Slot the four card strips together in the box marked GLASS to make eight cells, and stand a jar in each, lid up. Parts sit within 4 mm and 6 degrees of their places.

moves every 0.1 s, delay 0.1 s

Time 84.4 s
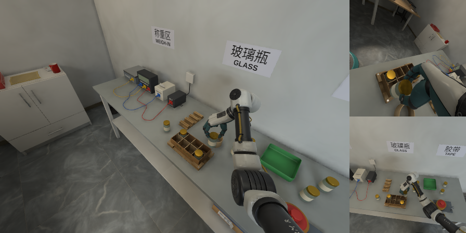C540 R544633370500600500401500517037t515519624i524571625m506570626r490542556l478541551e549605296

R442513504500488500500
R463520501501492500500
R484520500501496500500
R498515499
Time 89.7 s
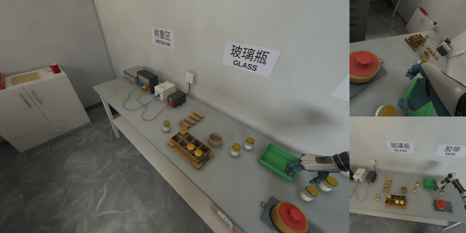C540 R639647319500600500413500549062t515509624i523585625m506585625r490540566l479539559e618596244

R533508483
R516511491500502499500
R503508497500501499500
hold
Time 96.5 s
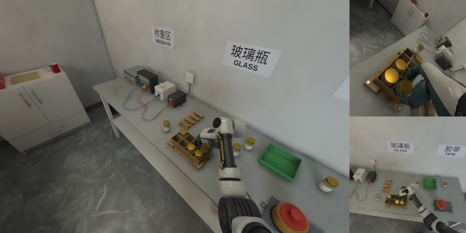C540 R543659371501600503422499563037t516519624i524572625m507571625r490542556l478542551e546622281

R499501499
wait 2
R499498499
Rt501513498i499493499m500494498r500501500
R499499499t500505500i500498500m500498500
Rt500499500i500501500m500501500r500499500
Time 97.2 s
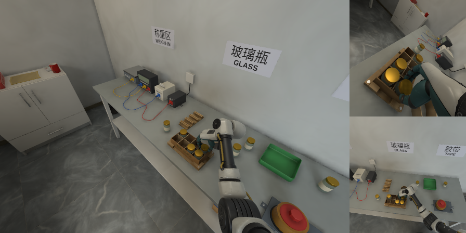C540 R543659371501600503422499563038t516519624i524572625m507572625r490542556l478542551e546622281

Rt500497500i500503500m500503500r500499500
R499497499t500495500i500505500m500505500
R499487499500501500500t500489500i500512500m500514500r500500503l500498504
R502476498500504500500t500492500i500510500m500511500r500499503l500499503
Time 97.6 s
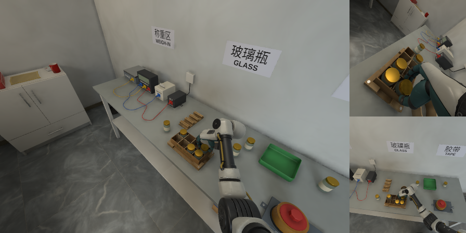C540 R543659371501600503422499563047t515515625i524576625m507576626r490541556l478542551e546622281

R517469493500512500500t500496500r500499507l501498505
R535469487500519500500m500501500l500500503
R551478481500523500500l500500503
R559489479500525501500r500500502l500500502
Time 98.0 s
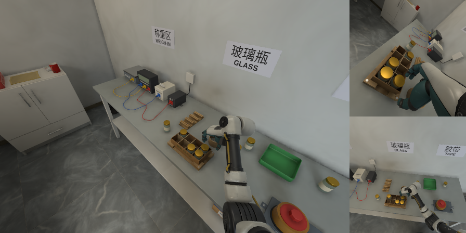C540 R553648368502600503435499576062t515508625i524585625m507585625r490540563l478540556e550624278

R562497478500526501500r500500502
R562498478500526500500r500500502l501500501
R562498477499526500500l501500501
R562498477499525500500
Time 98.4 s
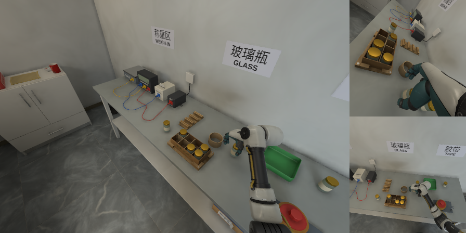C540 R580647359502600502469499595062t515509625i524585625m507585625r490540566l479540558e570629264

R563498477500525500500l500499501
R563499477500526500500
R562499478500526500500
R562498478500526500500
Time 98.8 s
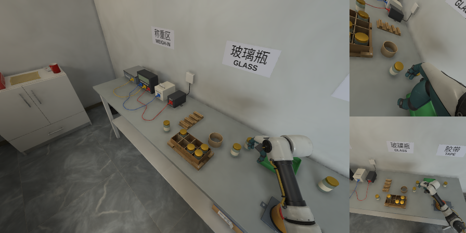C540 R602647351501600501500499600062t515509625i524585625m507585625r490540566l479539559e584626254

R562498478500526500500
R562498478500526500500
R562498478500525500500
R563498478500525500500
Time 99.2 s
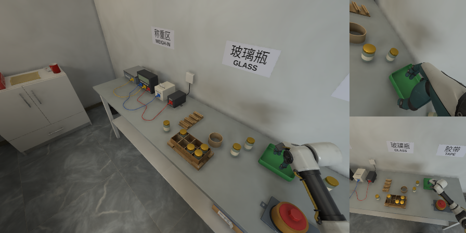C540 R626647342501600501534499594062t515509625i524585625m507585625r490540566l479539559e600619243

R562498478500526500500
R562499477500526500500
R562498478500526500500
R562498478500525500500
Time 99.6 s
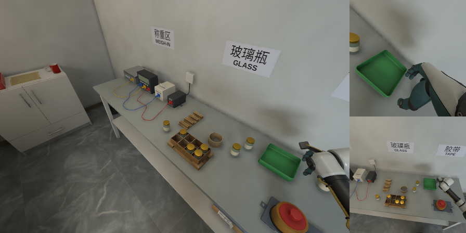C540 R651647333500600500564500577062t515509625i524585625m507585625r490540566l479539559e610609238

R559500479500524500500
R553503481499522500500
R536508486499517499500
R518511493500510499500
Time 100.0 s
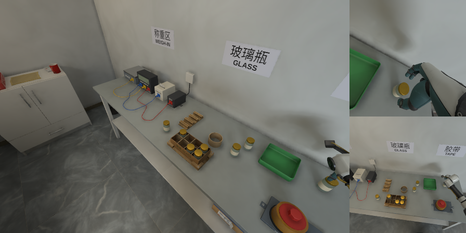C540 R675649325499600500586501550062t515509625i524585625m507585625r490540566l479539559e613605242

R505509497500504499500
R500503499
hold
hold
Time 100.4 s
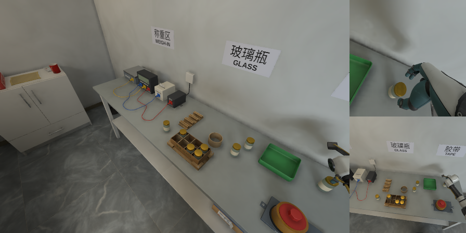C540 R677651324500600500588500547062t515509625i524585625m507585625r490540566l479539559e612606243

R499505499t500504500i500495500m500495500
R500511499
R499516499t500504500i500495500m500495500
R499515499t500504500i500495500m500495500
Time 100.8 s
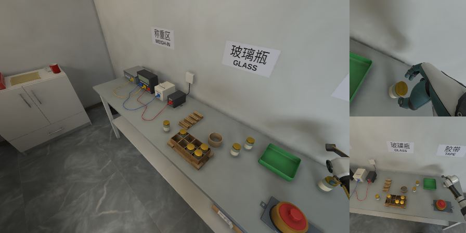C540 R677656324500600500588500547053t515512625i524580625m507580626r490540566l479539559e610608244

R499512499t500504500i500495500m500495500
R499509499t500504500i500495500m500494500
R498504500t500504500i500495500m500495500
Rt500504500i500495500m500494500
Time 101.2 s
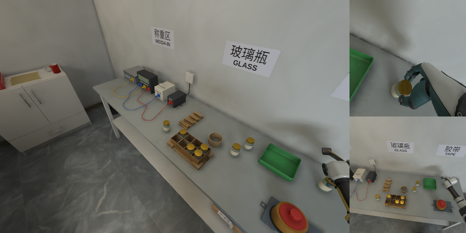C540 R677660324500600500588500547042t516517625i524574625m507574626r490540566l479539559e608609246

Rt499505500i500495500m500494500
Rt500503499i500499499m500498499
Rt500510498i499496499m499497498r500500498l500500499
Rt501517496i499494498m499494497r500500497l501500497
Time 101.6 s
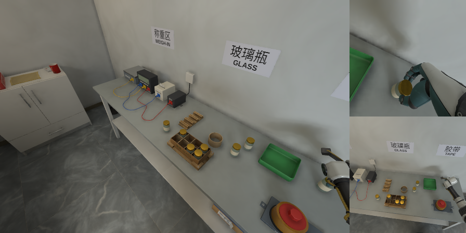C540 R677660324500600500588500547039t515518624i524572625m506572625r490540566l478539559e608609246

R499498499t501518497i499492499m500492498
R499496499i499491499m500491498r500500497l501501497
R499487499i499490498r500500497
R499473499m500491497r500500497l500500498
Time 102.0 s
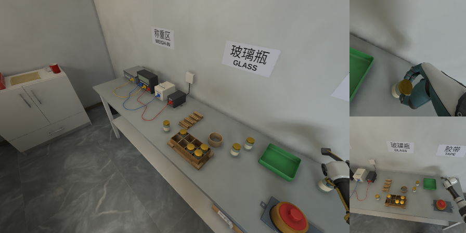C540 R677659324500600500588500547038t515519624i524571626m506571625r490540562l479540556e609609245

R499455499t502518496r500500497l500500498
R496442500
R483442505i499492498r500501497l500501498
R467451512500499500500
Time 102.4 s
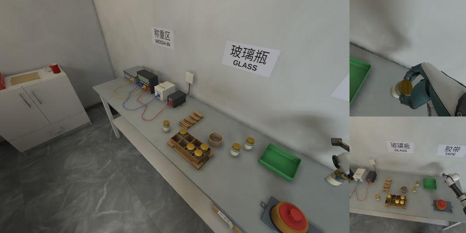C540 R677643324501600500588500547037t515519624i524571625m506571625r490540559l479540554e613603242

R451470519
R440485523500499501500i498491498r499501499l500501499
R435496525500499501500
R435498525500498500500
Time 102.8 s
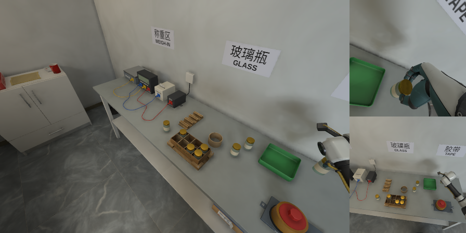C540 R654632333500600500587500548037t516519624i524571625m506571625r490542557l478541552e609608247

R436499525r500501499l500501499
R436499524
R436498524499499500500
R436498524
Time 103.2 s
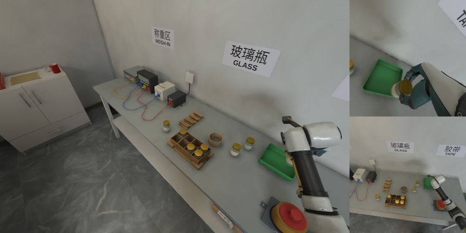C540 R630632343501600500587500550037t516519624i524571625m506571625r490542556l478542551e589621261

R436499525500498500500
R438500523
R449500518
R463501513t500518496r500501500
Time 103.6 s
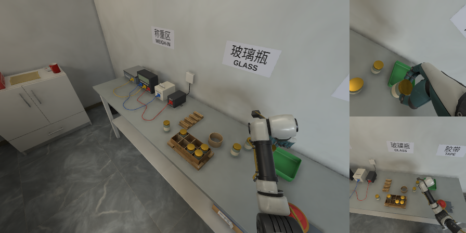C540 R609633352501600500586499551037t516519624i524571625m506571625r490542556l478542551e571624271

R480501507
hold
hold
R500498499500499501500
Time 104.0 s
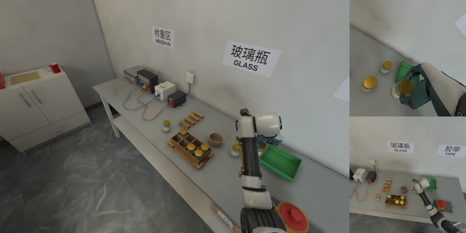C540 R602634354501600500586500551037t515519624i524571625m506571625r490543556l478542551e561625275

hold
R499498499500500500500
B501503502
B505512508
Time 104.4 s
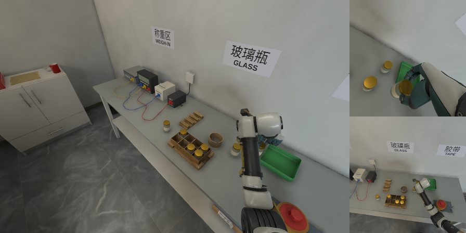C540 R602634354500600500586500552037t515519624i524571625m506571625r490543556l478542551e561625275

B510526517
B515539525
B518548531
B520554534
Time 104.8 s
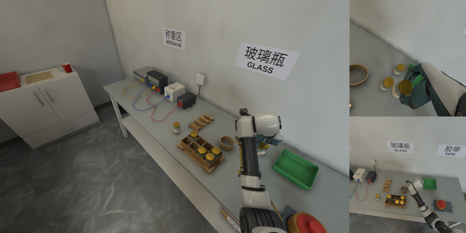C540 R600633355500600500586500552037t515519624i524571625m506571625r490543556l478542551e561625274

B521557536
B521556536
B519550533
B515541527
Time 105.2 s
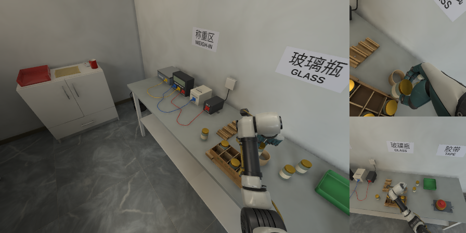C540 R602633354500600500586500552037t515519624i524571625m506571625r490543556l478542551e563625274

B511530520
B507517512
hold
hold
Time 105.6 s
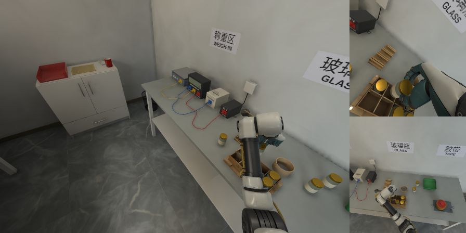C540 R603633353501600500586500552037t515519624i524571625m506571625r490543556l478542551e564625273

hold
Rt502517496
hold
hold
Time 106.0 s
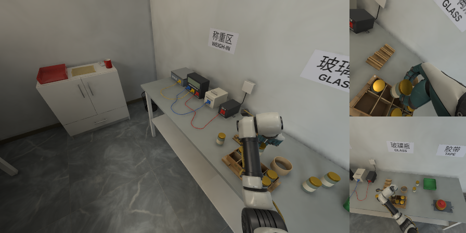C540 R602634354500600500586500552038t515519624i524571625m506571625r490543556l478542551e561625275

hold
hold
hold
R499503499
